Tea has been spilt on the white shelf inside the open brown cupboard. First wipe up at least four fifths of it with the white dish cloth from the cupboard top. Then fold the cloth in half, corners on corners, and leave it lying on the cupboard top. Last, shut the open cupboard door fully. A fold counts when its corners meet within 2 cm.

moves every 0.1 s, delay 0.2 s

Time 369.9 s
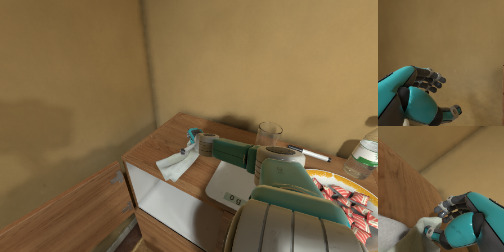C533 R502599375485587547474450583021t510515582i514546582m503546582r492546581l482547572e544561303 L409609219457547577587544522035t510491582i514447583m502446583r492446580l482445572e484589170 E440533

R507485496502499501500
R511489494503498501500
R516494493504497501500
R521499492504497502500
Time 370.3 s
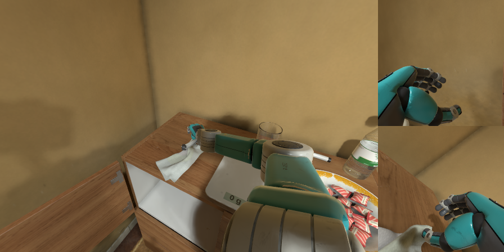C533 R504594374484586548474449582029t510512582i514550582m503550582r492551581l482552572e547557303 L409609219457547577587544522035t510491582i514447583m502446583r492446580l482445572e484589170 E440533

R524501491505497502500
R522501491505497501500
R514501494504498501500
hold
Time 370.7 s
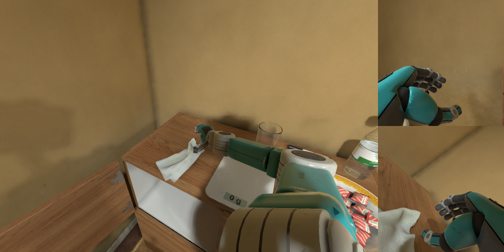C533 R512593372480583552472444578029t510511582i514551582m503550582r492551581l482553572e553560297 L409609219457547577587544522035t510491582i514447583m502446583r492446580l482445572e484589170 E440533

hold
hold
R493498502495500498500t500497500i500502500m500503500r500503500l500502500
R486497504490500496500t500495500i500505500m500505500r500505500l500504500
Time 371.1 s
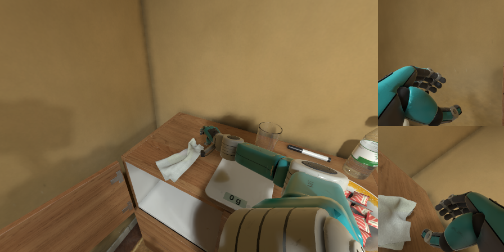C533 R515593371478581555471441575029t510511582i514551582m503550582r492551581l482553572e554563294 L409609219457547577587544522035t510491582i514447583m502446583r492446580l482445572e484589170 E440533

R483497505488500495500
R483499505488500495500m500503500l500503500
R485503504489500496500
R490507503490500496500
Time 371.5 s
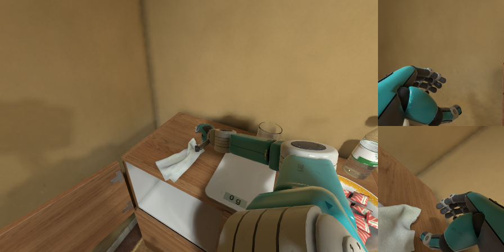C533 R510593372482587545468452582037t510508582i514555583m503554582r492555581l481556572e551554301 L409609219457547577587544522035t510491582i514447583m502446583r492446580l482445572e484589170 E440533

R496509503494500497500
R499511502496500498500
R500511500
R499512497
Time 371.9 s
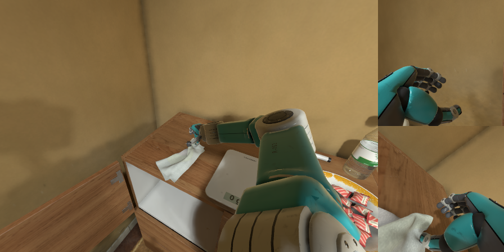C533 R506597374487594533466465587039t510507582i514555582m503556582r492556581l481558572e542544308 L409609219457547577587544522035t510491582i514447583m502446583r492446580l482445572e484589170 E440533

R500507497
hold
hold
Rt500502500i500499500r500496500l500497500
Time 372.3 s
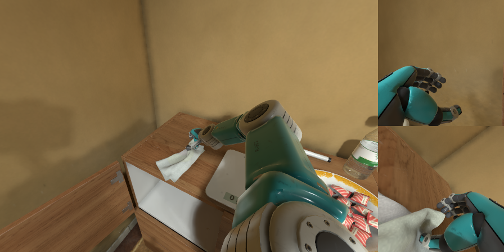C533 R506601374488594531465467588039t510507582i514555582m503556582r492556581l481558572e537542310 L409609219457547577587544522035t510491582i514447583m502446583r492446580l482445572e485589170 E440533

Rt500508500i500496500m500498500r500494500l500493500
Rt500504500i500495500m500495500r500496500l500498499
Rt500504500i500498500m500499500r500497500l500497499
Rt501510499i500495500m500497500r500497500l500497500
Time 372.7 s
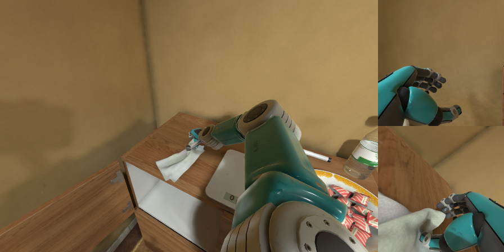C533 R505601374488594531466467588036t510509582i514554582m503555582r492553581l482554573e537542311 L409609219457547577587544522035t510491582i514447583m502446583r492446580l482445572e484589170 E440533

Rt500502500i500499500m500499500r500496500l500495500
Rt501507499i500495500m500497500r500496500l500496500
Rt500499500i500499500m500499500l500497500
Rt500506499i500496500m500498500
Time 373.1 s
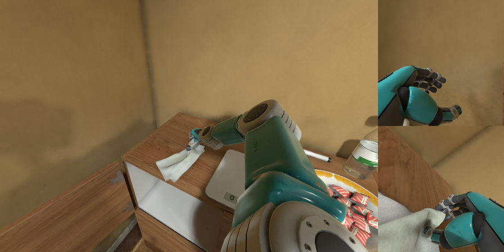C533 R505601374488594531466467588024t510517581i514549583m503552582r492548581l481550572e537542311 L409609219457547577587544522035t510491582i514447583m502446583r492446580l482445572e484589170 E440533

Rt499498501i500498500m500496500l501500500
Rm500496500
Rt500502500i500497500m500499500r500497500l500497500
Rt501512497i500494499m500498500r500496500l500496500
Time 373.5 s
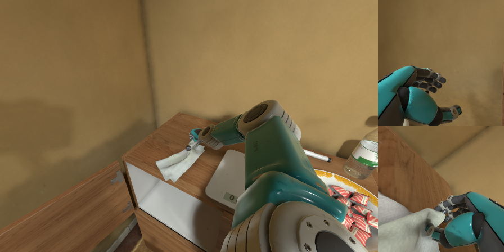C533 R506601374488594531466467588019t510519581i514546583m503549582r492546581l482547572e537542311 L409609219457547577587544522035t510491582i514447583m502446583r492446580l482445572e484589170 E440533

Rt501515495i500492498m500497499l500496500
Rt501513496i500493498m500496499r500497500l500497500
Rt501509497i500494498m500496499r500497500l500497500
hold
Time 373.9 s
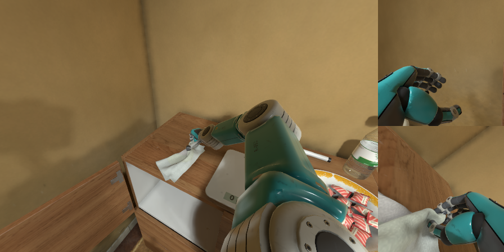C533 R505601374488594531466467588007t511527580i514540582m503546582r492542581l482544572e537542311 L409609219457547577587544522035t510491582i514447583m502446583r492446580l482445572e484589170 E440533

Rt501506497i499494498m500497499r500498500l500498500
Rt501507497m500498500r500498500l500498500
Ri499493498m500498500
hold
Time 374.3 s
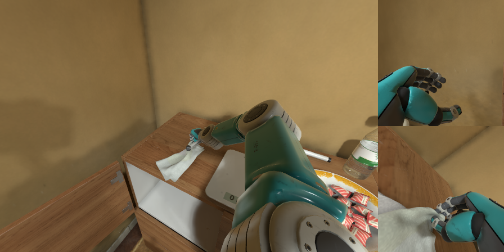C533 R505601374488594531466467588000t511531579i514539581m503542581r492539581l482541572e537542311 L409609219457547577587544522035t510491582i514447583m502446583r492446580l482445572e484589170 E440533

Rt501508497i500492498m500498500r500499500l500499500
Rm500498499r500499500l500499500
Ri500492497m500497499r500498500l500498500
R500497498t502509496i500491497
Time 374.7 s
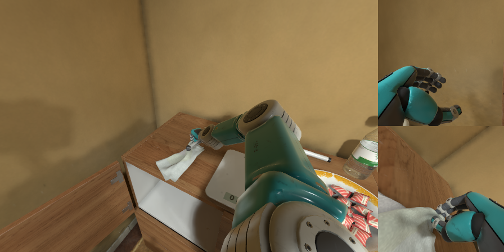C533 R505601374488594531466467588000t510530579i513539582m502541582r492538581l482539572e537542311 L409609219457547577587544522035t510491582i514447583m502446583r492446580l482445572e484589170 E440533

R498493498502500501500
R495488499504499502500l500499500
R494485499506498502500t501510495m501497499r500499500
R494484498506498502500
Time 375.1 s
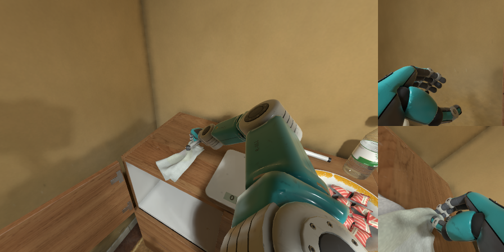C533 R505600374487594531466466588000t511530580i514539582m502541582r492536581l482537572e538542310 L409609219457547577587544522035t510491582i514447583m502446583r492446580l482445572e484589170 E440533

R495484499506499503500
R495484499506499503500m500497499
R495484499506499503500i499490496
R495485498505498502500e507506496
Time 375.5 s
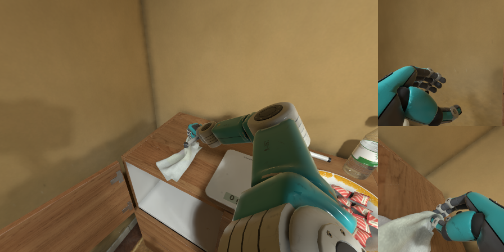C533 R502595375483591539465458584000t511530580i514539582m503540582r492535581l482537572e541543309 L409609219457547577587544522035t510491582i514447583m502446583r492446580l482445572e484589170 E440533

R495485498506498502500e506508495
R495485499506499503500e505506497
R497490499
hold
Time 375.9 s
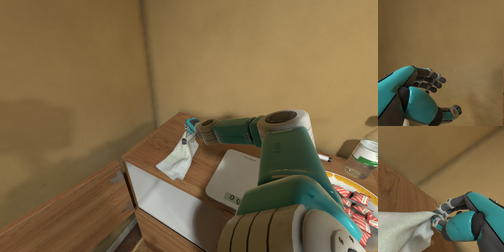C533 R500588375479586546465450579000t510531580i513539582m503540582r492535581l482537572e544545307 L409608219457547577587544522035t510491582i514447583m502446583r492446580l482445572e485589170 E440533

R501498498
hold
hold
hold
